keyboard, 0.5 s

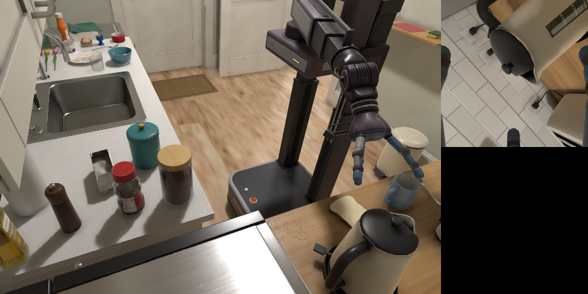R 373 473 482, 8 62 -78, 83 39 40, 142, tips 0 -82 147, 71 41 148, -71 39 148. Camera 744, 2 63 77, 100 -2 0

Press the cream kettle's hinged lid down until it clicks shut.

> a5 r5 w49 k1 thumb 0 1 -1 middle 1 1 -1
